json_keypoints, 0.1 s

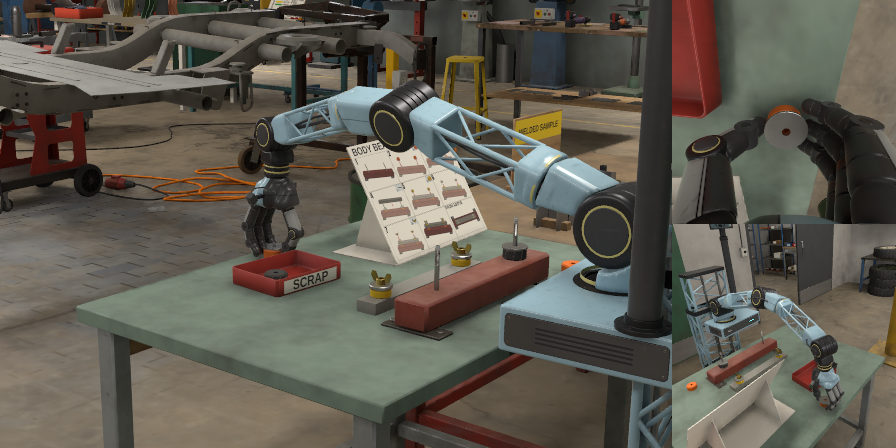R 983 -178 25, 4 0 -100, 100 -6 4, 46, tips 0 -34 175, 30 31 177, 0 35 178, -30 31 177. Base. Camera -617 1790 727, 57 -79 -25, -81 -59 0
{"arm": {"points": [978.7, -178.4, 145.1, 950.0, -176.0, 23.9, 1016.3, -180.0, 26.4], "thumb": [0.0, -34.5, 175.0], "index": [30.3, 30.8, 177.3], "middle": [0.0, 35.2, 177.7], "ring": [-30.3, 31.0, 177.3]}, "base": [0.0, 0.0, 0.000]}

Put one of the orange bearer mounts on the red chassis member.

{"arm": {"points": [977.4, -178.2, 157.9, 956.1, -176.2, 37.0, 1007.7, -179.3, 38.9], "thumb": [0.0, -30.2, 174.3], "index": [30.3, 30.5, 176.9], "middle": [0.0, 28.2, 176.7], "ring": [-30.3, 30.6, 176.9]}, "base": [0.1, 0.0, 0.000]}
